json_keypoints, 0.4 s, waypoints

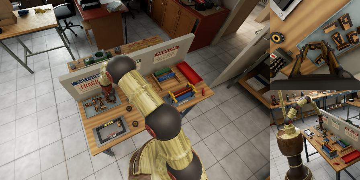R 555 351 48, 0 0 -100, 24 97 0, 49. Base. Camera 50 192 1000, 53 -5 -85, -9 -100 0
{"arm": {"points": [555.8, 350.5, 167.9, 547.1, 317.1, 47.9, 563.7, 384.1, 47.9]}, "base": [0.0, 0.0, 0.000]}

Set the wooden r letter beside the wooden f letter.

{"arm": {"points": [516.2, 343.7, 201.0, 520.7, 312.7, 80.9, 511.3, 375.4, 81.1]}, "base": [0.0, 0.1, 0.000]}
